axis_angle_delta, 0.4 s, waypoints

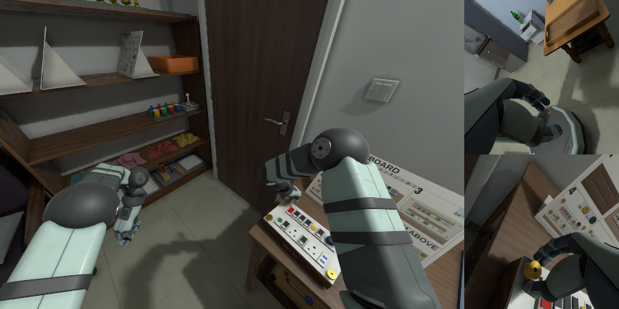R 495 -372 846, -1 0 -100, 11 -99 0, 31, tips 12 18 104, 19 61 105, 6 61 105, -8 34 55. L 494 239 881, 1 0 -100, 88 -48 1, 31, tips 13 -17 104, 19 -61 106, 5 -61 105, -8 -34 55. Base. Camera 140 -23 1413, 78 -21 -59, -26 -97 0

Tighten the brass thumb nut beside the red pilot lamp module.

right position: -0.1 0.0 0.2; rotation: 0.02 0.00 1.00 53.7; thumb: 0.0 0.0 0.0; index: 0.0 0.0 0.0; middle: 0.0 0.0 0.0; ring: 0.0 0.0 0.0
left position: 0.0 0.0 0.0; gripper: 3.1; thumb: 0.0 0.0 0.0; index: 0.0 -0.1 0.0; middle: 0.0 0.0 0.0; ring: 0.0 0.0 0.0
base: 0.0 0.0 0.0
